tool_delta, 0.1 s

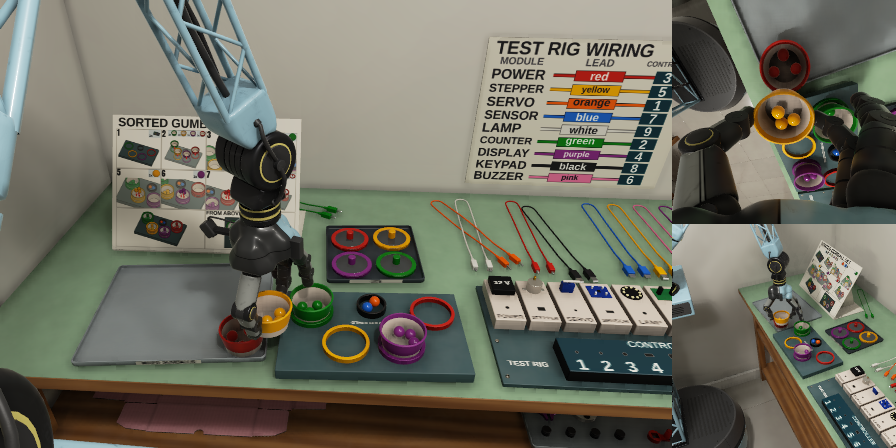R -106 571 627, 0 100 0, 36 0 93, 69, tips 0 -48 176, 30 95 176, 0 45 178, -30 94 176. Camera 679, 1 54 84, 100 -1 0

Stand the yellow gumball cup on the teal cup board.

R444519497500499502485t500510499i500500500m500484498r500500500
